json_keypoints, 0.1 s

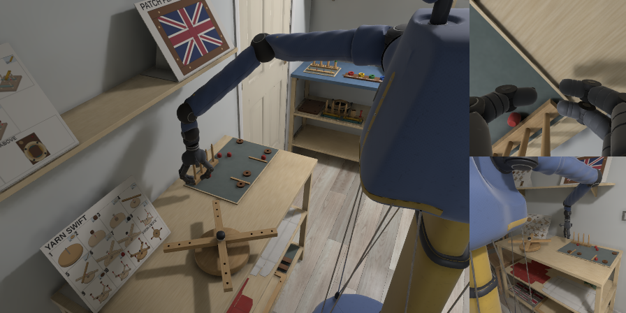R 856 -178 75, -1 0 -100, 86 51 -1, 26, tips 0 -25 159, 15 23 160, -15 23 160. Base. Camera 282 993 1112, 25 -78 -58, -96 -28 -4
{"arm": {"points": [858.1, -178.3, 194.7, 836.7, -189.8, 75.0, 876.1, -166.5, 74.4], "thumb": [0.0, -24.8, 158.8], "index": [15.2, 23.4, 160.3], "middle": [-15.2, 23.5, 160.2]}, "base": [0.0, 0.0, 0.000]}

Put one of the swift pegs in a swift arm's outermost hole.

{"arm": {"points": [870.4, -196.6, 184.0, 850.1, -208.6, 64.1, 889.1, -185.5, 63.8], "thumb": [0.0, -24.2, 157.9], "index": [15.2, 23.3, 160.7], "middle": [-15.2, 23.9, 160.5]}}
